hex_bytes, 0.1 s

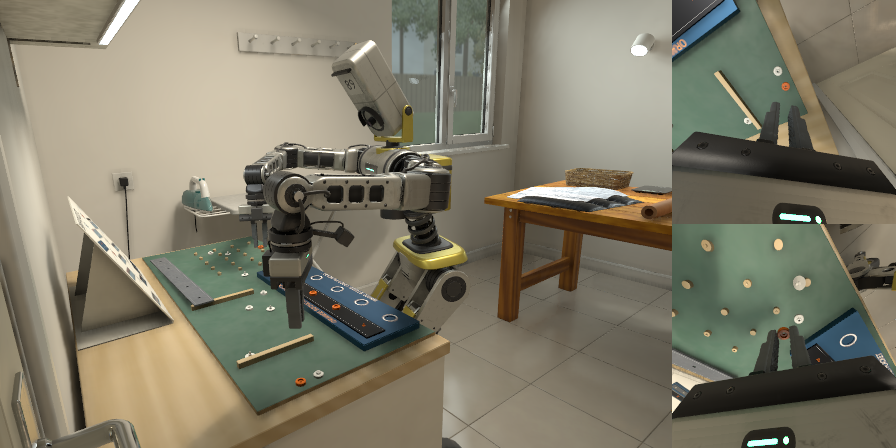R -245 361 1210, 1 99 -12, 100 0 7, 17. L -77 313 616, 0 100 0, -9 0 -100, 14. Base. Camera 1245, -1 25 97, 100 4 0

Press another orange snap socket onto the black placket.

70C88381D800800800FFF800800800800800800E01800800800
